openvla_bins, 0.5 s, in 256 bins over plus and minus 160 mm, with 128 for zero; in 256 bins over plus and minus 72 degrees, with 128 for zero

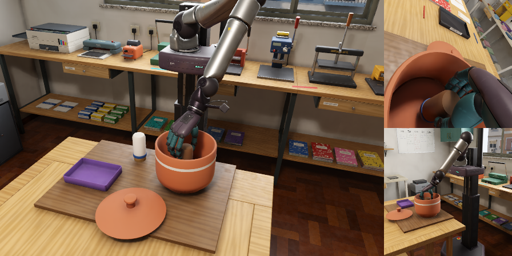R -22 82 1024, -3 88 48, -69 33 -64, 55, tips 15 12 125, 21 81 126, 3 82 126, -12 81 121, -28 83 110. Base. Camera 717, 4 -87 -49

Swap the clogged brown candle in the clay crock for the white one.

125 128 128 124 219 179 140 128 129 128 128 128 128 128 128 128 128 128 128 128 128 128 128 128 128
